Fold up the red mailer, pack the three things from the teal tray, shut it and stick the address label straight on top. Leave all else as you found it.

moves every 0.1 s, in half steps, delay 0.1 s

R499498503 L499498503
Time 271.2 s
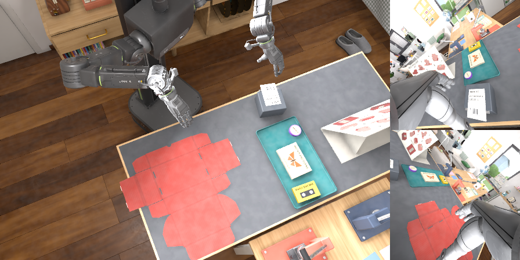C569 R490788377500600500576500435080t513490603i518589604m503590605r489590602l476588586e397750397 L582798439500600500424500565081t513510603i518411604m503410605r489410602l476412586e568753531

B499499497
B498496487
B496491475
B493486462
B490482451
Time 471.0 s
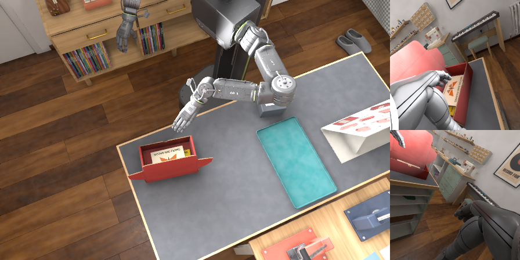C569 R425823480509597479452485414079t512493604i518584606m504585606r490586602l477585587e429792585 L492824389484599503562508578081t512523596i518398596m504397597r489397594l476402578e588772397

L538494548498546507500
L536494548498546507500
L536494548498546507500
L531494542500540506500
hold
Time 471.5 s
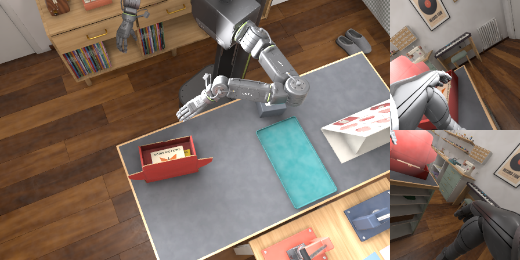C569 R425823480509597479452485414079t512493604i518584606m504585606r490586602l477585587e428792585 L500823399481598507584513553081t512523596i518398596m504397597r489397594l476402578e602780401

hold
hold
L501500502
hold
hold
B501497504
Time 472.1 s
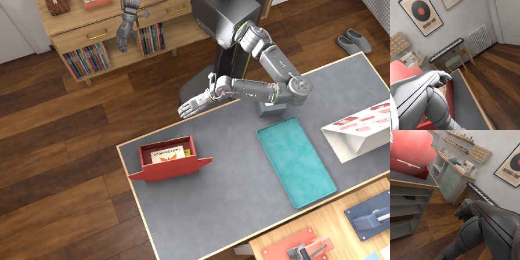C569 R425823480509597479452485414079t512493604i518584606m504585606r490586602l477585587e428792585 L501823401480598509587513547081t512523596i518398596m504397597r489397594l476402578e606783403

B502492511
B504486519
B506481526
B508475534
B510469541
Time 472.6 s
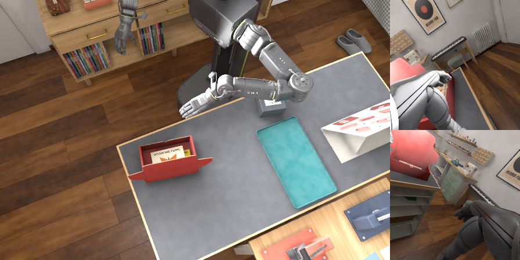C569 R423823477510597479456485411079t512493604i518584606m504585606r490586602l477585587e420792582 L503823402480598508585514551081t512523596i518398596m504397597r489397594l476402578e607783409

B512464548
B514460555
B515456561
B517452566
B518449571
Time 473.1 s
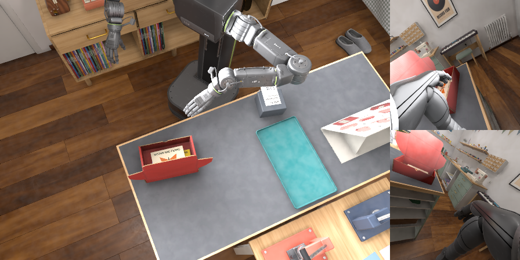C569 R414823464513597481473485405079t512493604i518584606m504585606r490586602l477585587e392792567 L506823405479598504574513566081t512523596i518398596m504397597r489397594l476402578e607783431

B520445576
B521443579
B522441582
B522439584
B523438586
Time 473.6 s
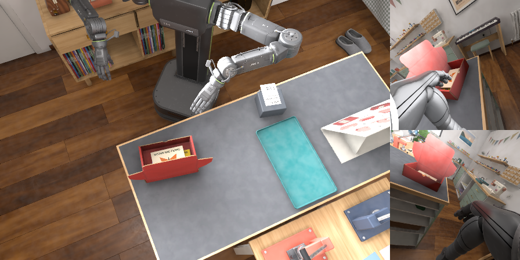C569 R405823442518597486501485401079t512493604i518584606m504585606r490586602l477585587e357792535 L510823410478598498553513584081t512523596i518398596m504397597r489397594l476402578e601783463

B523438586
B523438586
B523438586
B523439585
B522441582
